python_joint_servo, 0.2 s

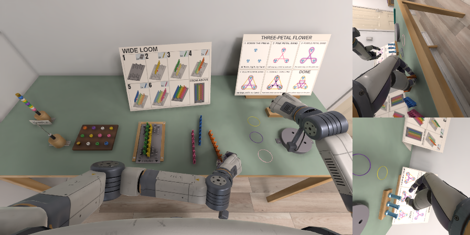R joints -5 44 8 116 33 -49 -49, 547 -427 142, 58 -54 -61, 68 73 0, 7, tips 15 31 124, 16 63 125, 6 43 75, -10 40 66, -21 39 59. L joints 35 0 -94 99 -17 -73 12, 373 -185 13, 69 17 -71, -23 97 0, 0, tips 15 -36 124, 16 -57 125, 6 -44 67, -9 -40 60, -21 -39 54. Torso joints 710. Base. Head 0 53. Camera 124 0 633, 61 0 -80, 0 -100 0
right.servo_j([-0.093, 0.764, 0.133, 2.027, 0.570, -0.862, -0.858])
right.gripper.move(0.007)
right.move_thumb(0.015, 0.031, 0.124)
right.move_index(0.016, 0.063, 0.125)
right.move_middle(0.006, 0.043, 0.075)
right.move_ring(-0.010, 0.040, 0.066)
right.move_little(-0.021, 0.039, 0.059)
left.servo_j([0.604, 0.001, -1.642, 1.731, -0.295, -1.274, 0.210])
left.gripper.move(0.000)
left.move_thumb(0.015, -0.036, 0.124)
left.move_index(0.016, -0.057, 0.125)
left.move_middle(0.006, -0.044, 0.067)
left.move_ring(-0.009, -0.040, 0.060)
left.move_little(-0.021, -0.039, 0.054)
torso.move(0.710)
base.move(0.000, 0.000, 0.000)
head.move(0.000, 0.921)

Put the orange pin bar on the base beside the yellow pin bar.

right.move_middle(0.006, 0.043, 0.074)
right.move_ring(-0.010, 0.041, 0.066)
left.servo_j([0.604, 0.001, -1.642, 1.730, -0.294, -1.274, 0.210])
left.move_thumb(0.016, -0.046, 0.121)
left.move_index(0.018, -0.047, 0.122)
left.move_ring(-0.010, -0.040, 0.059)
left.move_little(-0.020, -0.038, 0.057)
